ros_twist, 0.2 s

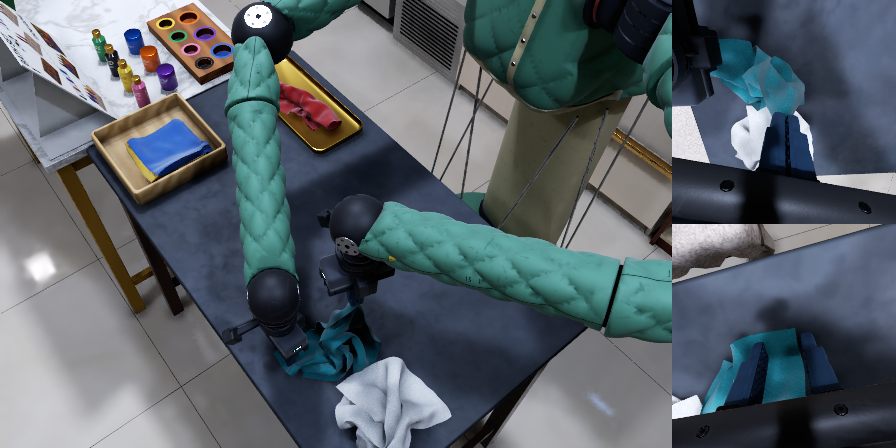R 823 243 14, 0 2 -100, 10 -99 -2, 33. L 699 290 180, 0 0 -100, -99 17 0, 1. Base. Camera 992 712 1104, -30 -50 -81, -86 51 0

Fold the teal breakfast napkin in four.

right_twist: {linear: {x: 0.000, y: 0.004, z: -0.003}, angular: {x: 0.09, y: 0.01, z: -0.05}}
right_gripper: {position: 0.033}
left_twist: {linear: {x: 0.000, y: 0.000, z: 0.000}, angular: {x: 0.00, y: 0.00, z: 0.00}}
left_gripper: {position: 0.000}
cmd_vel: {linear: {x: 0.000, y: 0.000}, angular: {z: 0.00}}
